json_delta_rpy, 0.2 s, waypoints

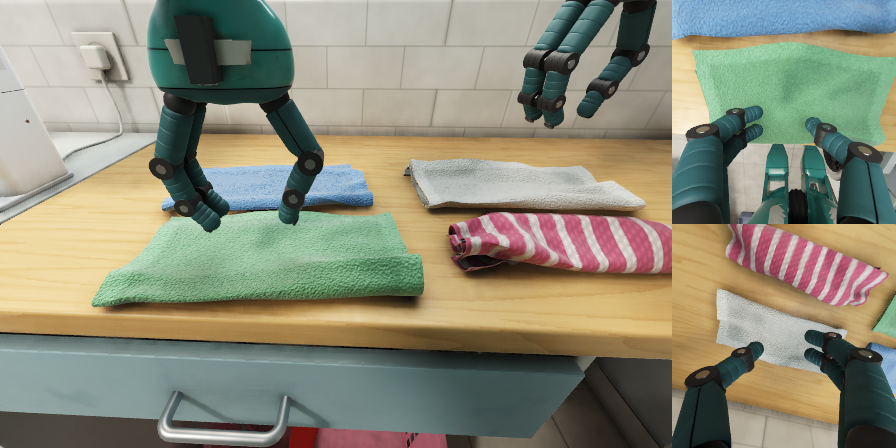R 514 -243 1004, 6 0 -100, -33 94 -2, 45, tips 0 -31 145, 12 31 147, -12 31 147. L 413 74 940, 1 1 -100, 0 -100 -1, 47, tips 0 33 146, 12 -31 147, -12 -32 147. Base. Head 0 33. Camera 197 0 1062, 84 0 -54, 0 -100 0

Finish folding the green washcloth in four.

{"right": {"position": {"x": 0.0, "y": 0.2, "z": 0.1}, "rotation": {"roll": 0.0, "pitch": 0.0, "yaw": 0.1}, "thumb": {"thumb_x": 0.0, "thumb_y": 0.1, "thumb_z": 0.0}, "index": {"index_x": 0.0, "index_y": -0.3, "index_z": -0.2}, "middle": {"middle_x": 0.0, "middle_y": 0.1, "middle_z": -0.1}}, "left": {"position": {"x": 0.0, "y": -1.0, "z": -5.0}, "grip": 0.38, "thumb": {"thumb_x": 0.0, "thumb_y": 0.8, "thumb_z": -0.4}, "index": {"index_x": 0.0, "index_y": 0.1, "index_z": 0.1}, "middle": {"middle_x": 0.0, "middle_y": 0.1, "middle_z": 0.5}}}
